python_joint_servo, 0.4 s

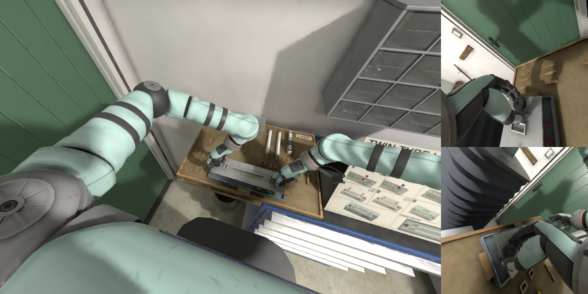R joints 71 57 -90 103 135 -57 -60, 362 -128 1044, 0 0 -100, -43 90 0, 33, tips 12 17 104, 20 62 105, 5 62 105. L joints 79 32 -93 91 144 -128 -111, 367 133 1045, 0 0 -100, 63 -78 0, 31, tips 12 -17 104, 20 -61 105, 5 -62 106. Torso joints 436. Base. Head 18 52. Camera 66 21 1562, 58 19 -79, 31 -95 0
right.servo_j([1.238, 0.995, -1.575, 1.794, 2.365, -0.995, -1.053])
right.gripper.move(0.033)
right.move_thumb(0.012, 0.017, 0.104)
right.move_index(0.020, 0.062, 0.105)
right.move_middle(0.005, 0.062, 0.105)
left.servo_j([1.383, 0.559, -1.620, 1.591, 2.506, -2.227, -1.936])
left.gripper.move(0.031)
left.move_thumb(0.012, -0.017, 0.104)
left.move_index(0.020, -0.061, 0.105)
left.move_middle(0.005, -0.062, 0.106)
torso.move(0.436)
base.move(0.000, 0.000, 0.000)
head.move(0.315, 0.908)

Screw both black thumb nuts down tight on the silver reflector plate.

right.servo_j([1.271, 0.893, -1.572, 1.671, 2.524, -1.294, -1.275])
right.gripper.move(0.031)
right.move_thumb(0.013, 0.018, 0.104)
right.move_index(0.020, 0.062, 0.106)
right.move_middle(0.006, 0.061, 0.106)
left.servo_j([1.367, 0.593, -1.601, 1.522, 2.591, -2.118, -1.800])
left.gripper.move(0.032)
left.move_middle(0.005, -0.061, 0.105)
head.move(0.314, 0.908)
